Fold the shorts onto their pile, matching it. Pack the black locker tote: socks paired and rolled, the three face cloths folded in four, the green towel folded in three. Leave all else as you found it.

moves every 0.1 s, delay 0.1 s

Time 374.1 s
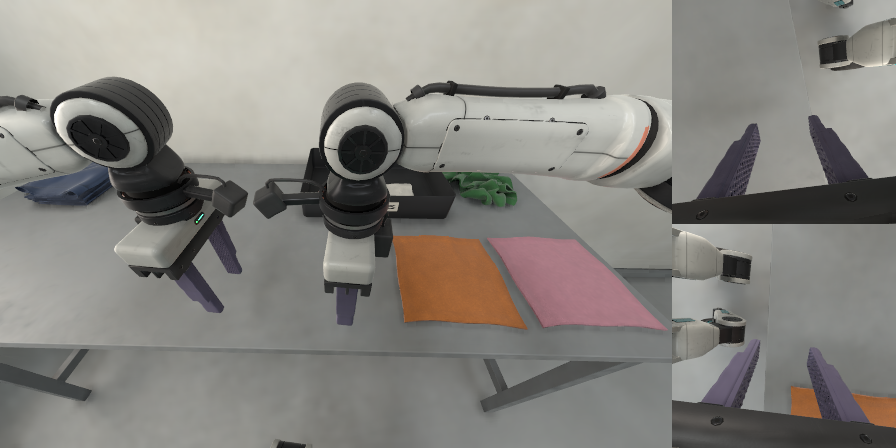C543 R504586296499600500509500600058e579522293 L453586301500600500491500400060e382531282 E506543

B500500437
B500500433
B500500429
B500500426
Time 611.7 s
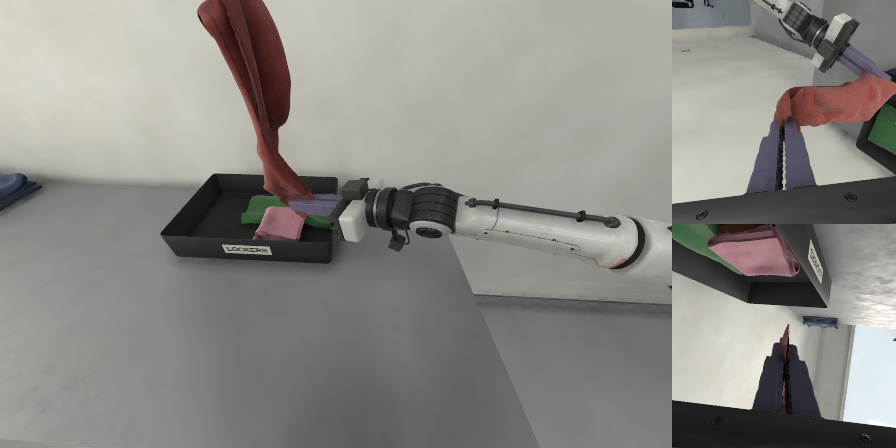C543 R477572344415528545453500412004e603549283 L470497336578557526445582485004e387519285 E506543

R500494504501500503500 L497503477
R500493504501500503500 L497504477
R500492503502501502500 L497504478
R500493503502501502500 L497505479
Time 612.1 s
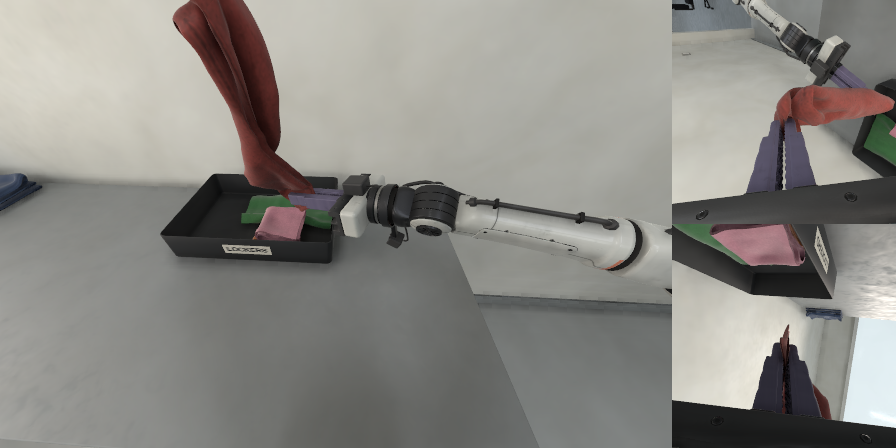C543 R477569345414524546453500412004e603550283 L469498327578557526445582485004e384521281 E506543

R500493503501500503500 L498506480499501500500
R500493503501500503500 L498506481
R500493503501500502500 L498507482
R500493503501500502500 L499508483e489503486
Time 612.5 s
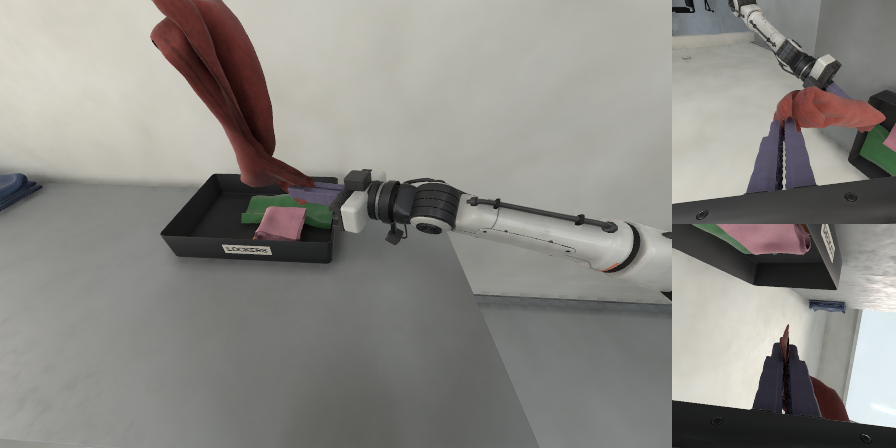C543 R477566347414520547452500412004e603551283 L468500318578557525445582484004e379523277 E506543

R500493503501501503500 L500508484500501499500e490504487
R500492503502501503500 L499508484
R500492504502500503500 L499509486
R501492504502500503500 L500510486
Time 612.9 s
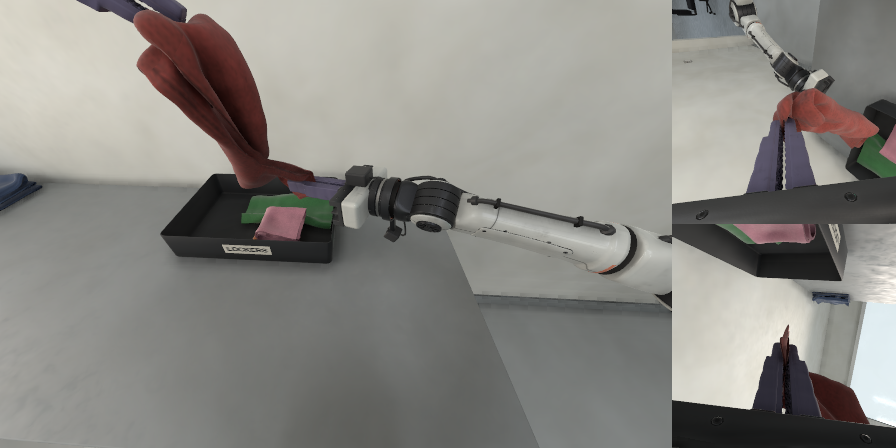C543 R477562348414515548451500413004e603553282 L468504310579556525446583485004e374526270 E506543

R501491504502501503500 L500511487499501500500
R501491504501501503500 L500512487
R500491504501500503500 L500512488
R500490503502500503500 L500512489
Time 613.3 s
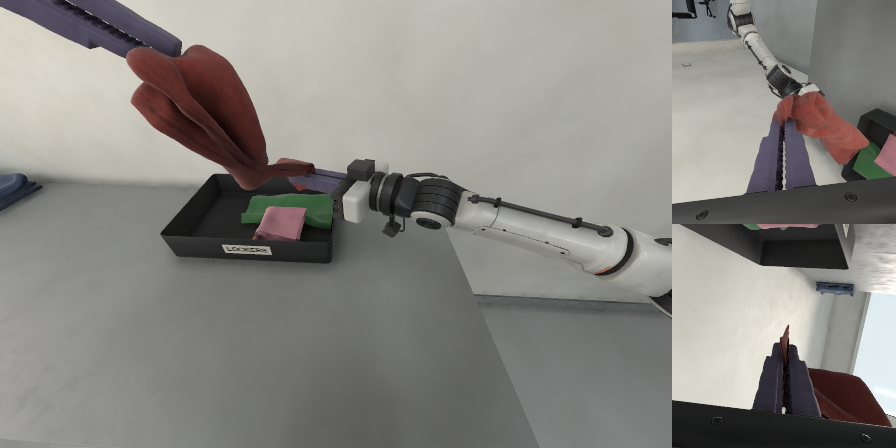C543 R478559350413511549451500413004e603554282 L468509305579556524446583484004e372528267 E506543

R500491503502500503500 L500513489500500499500
R500491503502501503500 L500514490
R500491503502501503500 L499515492499501500500
R500491504502500503500 L499515493499501500500
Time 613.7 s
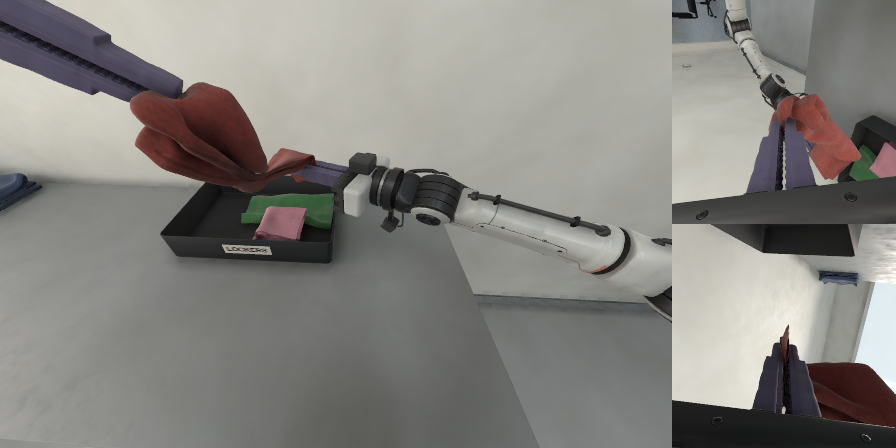C543 R477554351413505550450500413004e602557282 L468515300580556524447583484004e368532259 E506543

R501491504501500503500 L500515493
R501491502501500503500 L499516493
R500492501502500503500 L499516494
R500492502502501503500 L499516496
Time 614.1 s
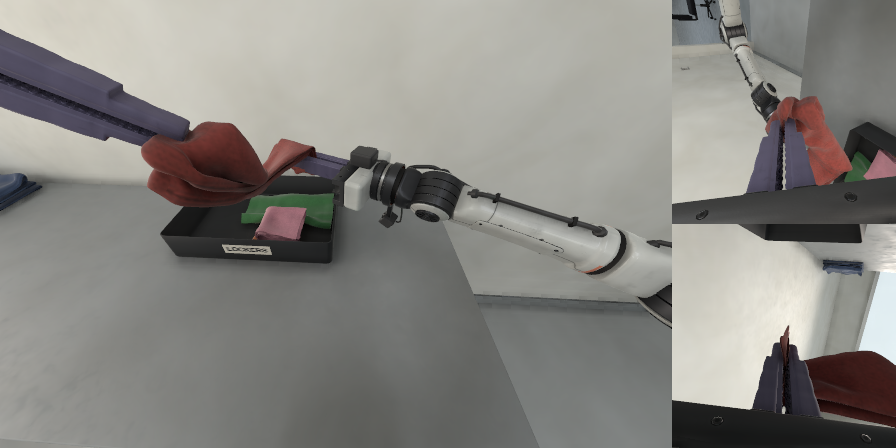C543 R478551352413500549451500413004e602557282 L467521297580556523447583484004e365534253 E506543

R500492502502501503500 L499517496500501500500
R500492500502500503500 L499517496499501499500
R500493500501500503500 L499518497
R500493500501500503500 L498520497
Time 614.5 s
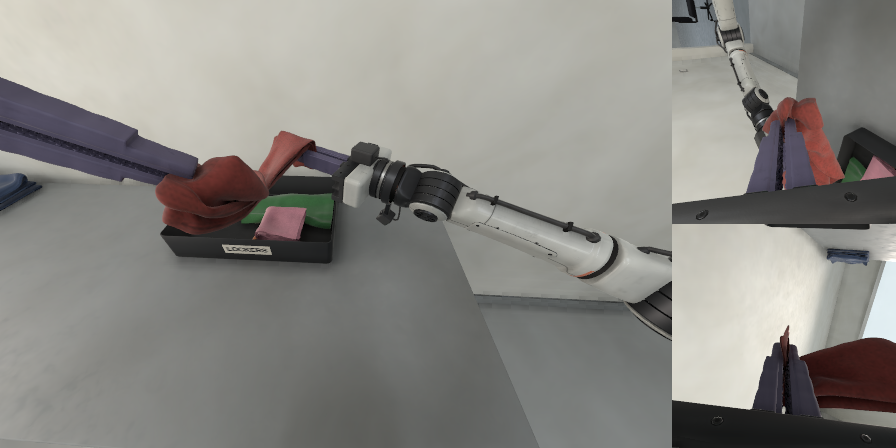C543 R478547353413495550450500413004e601560282 L467529295580555522447583483004e363535244 E506543

R500493499502500503500 L498521497
R501493498502500503500 L498522498
R501492498502500503500 L498523500
R501493497502500503500 L497524502
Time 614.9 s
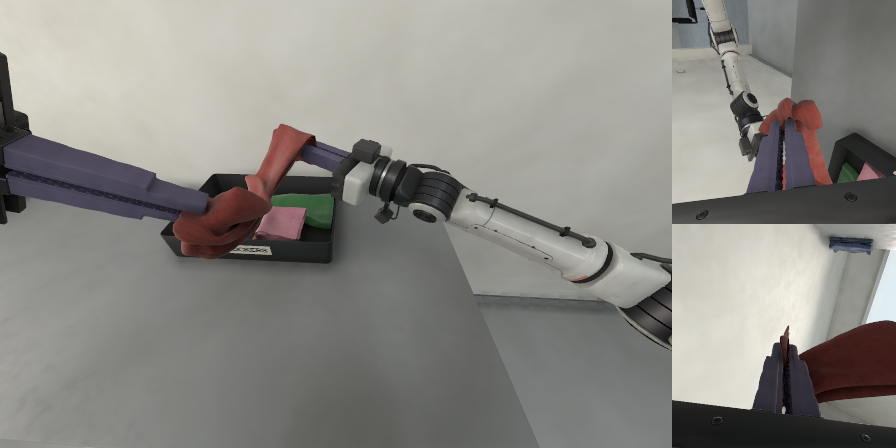C543 R478544352414490550450500413004e600563281 L466539294581555522448584483004e362535232 E506543

R501492497502500503500 L497524503
R501492497502500503500 L498523504500500500500e500501492
R501493497502500503500 L498522507e500502496
R501493497501500503500 L498522509500500500500
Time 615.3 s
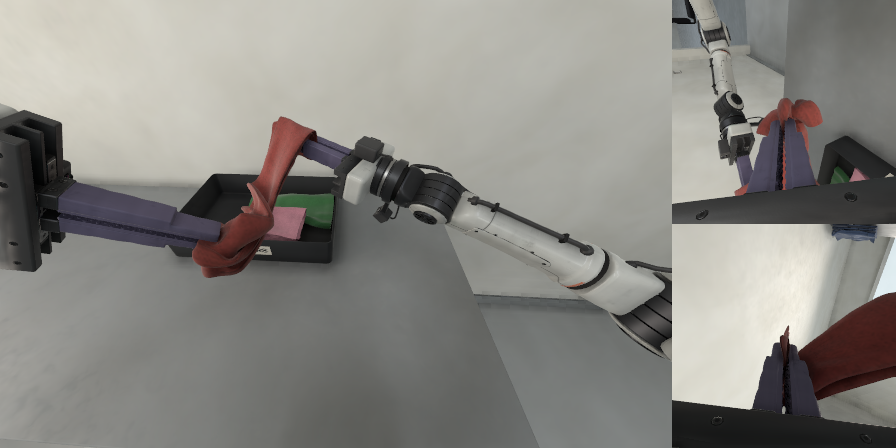C543 R478540351414484549450501413004e599567280 L465550296581555522448584483004e362535228 E506543

R502493496501500503500 L499522509
R501493496502500503500 L499519510500500500500
R501494496502500503500 L499517511
R501494496502500503500 L499516512
